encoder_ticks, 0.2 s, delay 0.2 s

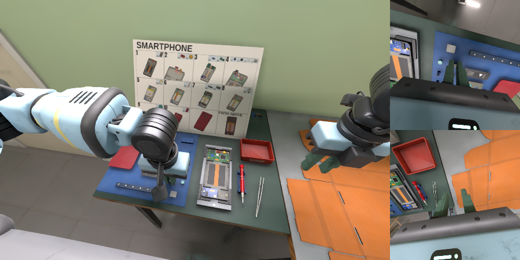R joints 149 55 -111 123 -78 82 66, 436 -242 118, 0 0 -100, -1 -100 0, 30. L joints 120 35 -96 126 83 -85 91, 391 109 20, 0 0 -100, 1 100 0, 7. Torso joints 307. Base. Head 9 49. Camera 222 12 442, 65 10 -75, 15 -99 0
3743,2670,785,3450,1161,2983,2798,30,3419,2441,951,3481,2995,1084,3086,7,307,0,0,2048,2147,2601

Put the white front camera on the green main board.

3743,2670,785,3450,1161,2982,2798,30,3436,2434,971,3475,3024,1068,3083,6,307,0,0,2048,2148,2601
